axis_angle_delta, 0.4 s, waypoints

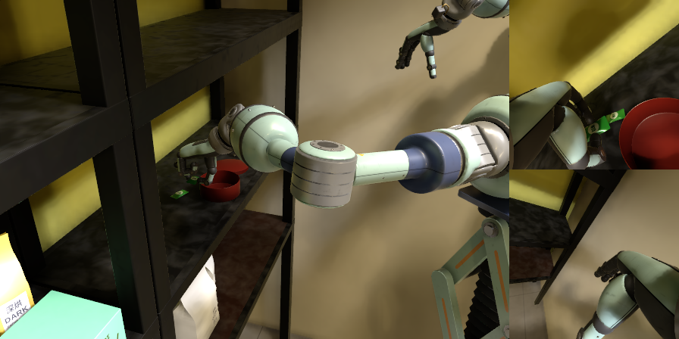R 384 31 279, 0 0 -100, 100 0 0, 96, tips 15 -12 123, 21 106 124, 4 106 125, -13 107 122. L 453 646 59, 8 17 -98, -71 -68 -18, 8, tips 18 -30 107, 18 -62 108, 6 -45 64, -10 -42 58. Camera -473 951 568, 80 -41 -44, -46 -89 -1

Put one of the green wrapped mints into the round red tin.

right position: 0.0 0.0 0.0; rotation: 0.73 -0.60 0.33 0.1
left position: 2.8 -7.5 -0.2; rotation: 0.15 -0.06 -0.99 14.3; gripper: 0.0; thumb: 0.1 -0.2 -0.2; index: 0.1 0.4 -0.2; middle: 0.0 0.0 0.0; ring: 0.0 0.1 0.0
